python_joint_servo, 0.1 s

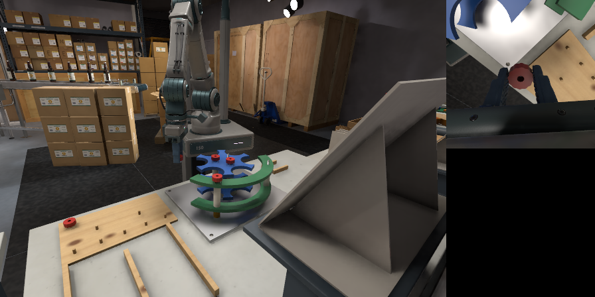R joints 45 20 15 126 -10 35 -87, 391 -208 165, 0 -1 -100, 90 -44 0, 31. Torso joints 562. Base. Camera 1098 -338 470, -86 36 -36, 38 93 2
arm.servo_j([0.783, 0.342, 0.259, 2.205, -0.166, 0.608, -1.512])
arm.gripper.move(0.031)
torso.move(0.562)
base.move(0.000, 0.000, 0.000)

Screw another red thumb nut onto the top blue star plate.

arm.servo_j([0.777, 0.239, 0.394, 2.291, -0.156, 0.634, -1.744])
arm.gripper.move(0.021)
